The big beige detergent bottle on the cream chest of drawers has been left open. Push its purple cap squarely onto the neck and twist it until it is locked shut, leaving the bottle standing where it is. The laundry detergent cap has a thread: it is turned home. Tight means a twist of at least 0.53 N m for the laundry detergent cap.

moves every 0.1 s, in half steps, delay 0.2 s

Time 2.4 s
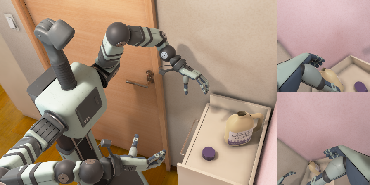C547 R481704385548518586582527449081t513490603i518589604m503590605r489590602e365699360 L529744471513589456415533541076t513505605i518416605m503417605r490416602e457669488

L524576425524528500500e540532488
L522580432526528499500e547536490
L520586439526528499500e551550479
L519592446523530498500e551564468
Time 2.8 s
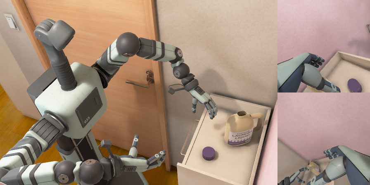C547 R481704385548518586582527449081t513490603i518589604m503590605r489590602e365699360 L534760454505596471426523563076t513505605i518416605m503417605r490416602e465677481

L515598454523530498500
L510594467521526500500
L504586478520524501500
L501574489517520498500
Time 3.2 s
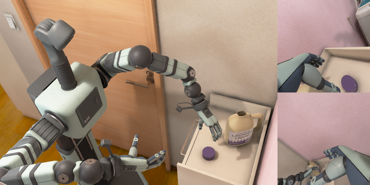C547 R481704385548518586582527449081t513490603i518589604m503590605r489590602e365699360 L538780443501599488442510581076t513505605i518416605m503417605r490416602e475689475

L499560496513516499500
L500534500507510499500
hold
hold
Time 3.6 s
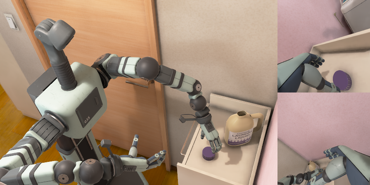C547 R481704385548518586582527449081t513490603i518589604m503590605r489590602e365699360 L538795441500600499453501588076t513505605i518416605m503417605r490416602e481700471

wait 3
L498498504
hold
L498496504
hold
hold
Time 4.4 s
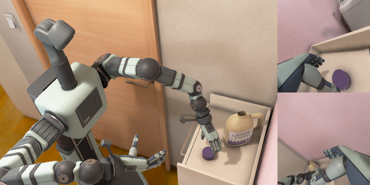C547 R481704385548518586582527449081t513490603i518589604m503590605r489590602e365699360 L539795441500600500454500589076t513505605i518416605m503417605r490416602e481701471

hold
L500524506
L501548507
L502562509
L503562506
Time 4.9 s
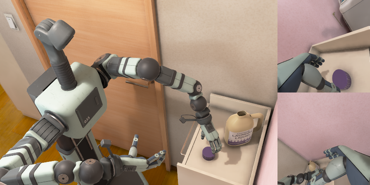C547 R481704385548518586582527449081t513490603i518589604m503590605r489590602e365699360 L539797441500600500454500589076t513505605i518416605m503417605r490416602e482702471

L500556506
L498544504500500500500t500499500i500503500m500502500r500502500
L497532503t500496500i500506500m500505500r500505500
L499524501i500506500m500505500r500505500
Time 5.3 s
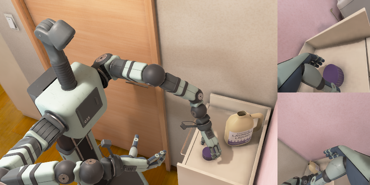C547 R481704385548518586582527449081t513490603i518589604m503590605r489590602e365699360 L539810442500600500454500589076t513505605i518416605m503417605r490416602e486711471

Lt500496500i500506500m500505500r500505500
L500504503t500497500i500506500m500505500r500505500
Lt500497500i500506500m500505500r500505500
Lt500497500i500506500m500505500r500505500
